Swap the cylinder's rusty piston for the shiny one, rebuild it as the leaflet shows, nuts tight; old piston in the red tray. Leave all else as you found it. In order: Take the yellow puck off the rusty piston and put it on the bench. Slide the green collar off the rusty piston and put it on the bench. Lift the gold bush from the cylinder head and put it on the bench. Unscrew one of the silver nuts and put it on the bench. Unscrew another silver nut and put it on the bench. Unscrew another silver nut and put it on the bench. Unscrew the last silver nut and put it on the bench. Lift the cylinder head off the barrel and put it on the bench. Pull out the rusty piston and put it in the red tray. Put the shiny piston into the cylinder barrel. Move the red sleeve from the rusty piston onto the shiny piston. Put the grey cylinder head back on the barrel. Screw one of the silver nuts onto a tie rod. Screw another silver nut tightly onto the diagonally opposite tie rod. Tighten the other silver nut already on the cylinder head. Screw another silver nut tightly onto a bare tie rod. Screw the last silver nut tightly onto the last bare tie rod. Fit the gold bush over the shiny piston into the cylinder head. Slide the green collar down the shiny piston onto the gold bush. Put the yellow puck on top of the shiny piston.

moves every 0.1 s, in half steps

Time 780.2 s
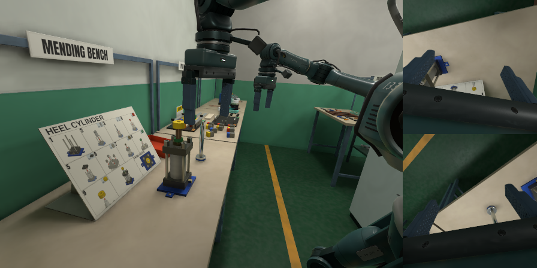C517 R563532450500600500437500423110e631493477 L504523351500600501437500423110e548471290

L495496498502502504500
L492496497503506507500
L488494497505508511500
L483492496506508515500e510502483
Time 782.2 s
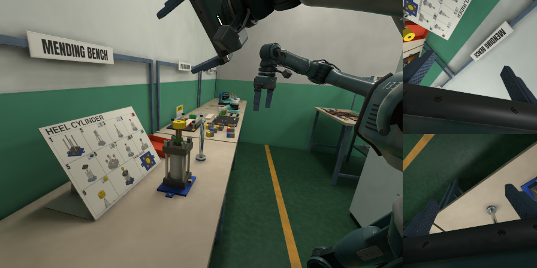C517 R563532450500600500437500423110e631493477 L486484360426529561451415480110e558495264

L501440523473528593500e497538493
L504444524468524597500e492538497
L510446528468522601500e486542502
L520444537470522607500e476542510
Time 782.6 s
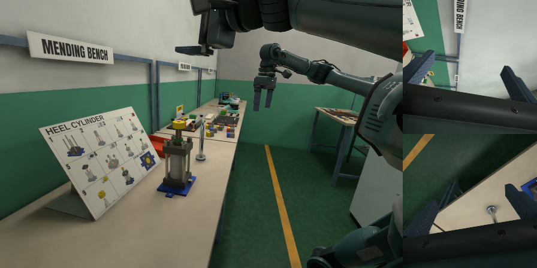C517 R563532450500600500437500423110e631493477 L487473365430497571508400503110e557504264

L537446549474522610500e467538519
L558450562477522613500e457536527
L578460573479522616500e452534541
Re502498499 L595476583482524619500e449524548
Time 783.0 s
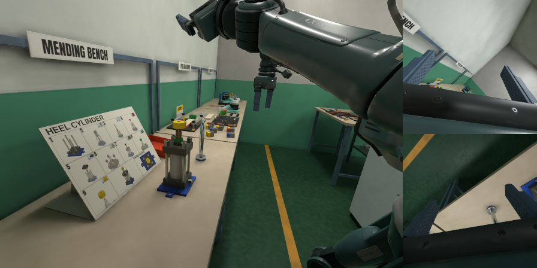C517 R563532450500600500437500423110e631493477 L499461378466462586586451512110e549511269

L609498585482526619500e445514554
Re500502500 L627516591482530628500e448500560
L625548585479530623500e453490562
Re500502500 L616570571480532618500e460478559
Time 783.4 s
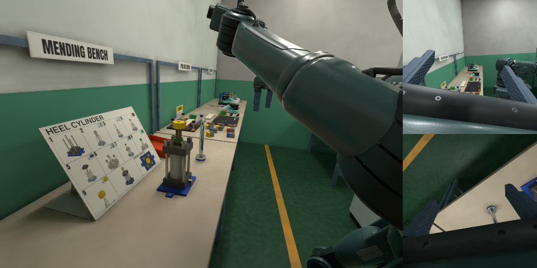C517 R563532450500600500437500423110e631493477 L524465397519468593592538494110e538512282

L603592560478536614500e465470559
L584604548476538609500e471458559
L563612534472540602500e477454556
L540614517467540593500e482450558
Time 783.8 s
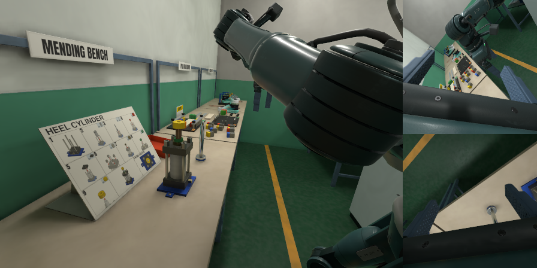C517 R563532450500600500437500423110e631493477 L542486408552516584530588464110e531504294

L518608505462538582500e487446556
L498600496460536574500e492446556
L484584488458532564500e495450554
L472570482455524557500e501448552
